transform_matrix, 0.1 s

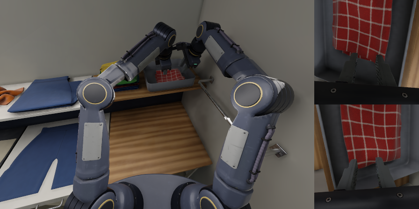R 646 -144 1275, 39 24 -89, 88 18 44, 30. L 624 -39 1275, 46 -6 -89, -88 -18 -44, 30. Base. Head 0 47. Camera 54 -1 1606, 68 0 -73, 0 -100 0
right matrix: -0.266 0.881 0.392 0.646 0.954 0.183 0.237 -0.144 0.138 0.437 -0.889 1.275; gripper: 0.030
left matrix: 0.131 -0.879 0.458 0.624 -0.982 -0.179 -0.063 -0.039 0.138 -0.441 -0.887 1.275; gripper: 0.030
base: 0.000 0.000 0.000
head: 0.002 0.821

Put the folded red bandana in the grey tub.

right matrix: -0.266 0.881 0.391 0.643 0.954 0.182 0.237 -0.143 0.138 0.437 -0.889 1.275
left matrix: 0.131 -0.879 0.457 0.622 -0.982 -0.179 -0.063 -0.038 0.138 -0.441 -0.887 1.276
base: 0.001 0.000 0.000
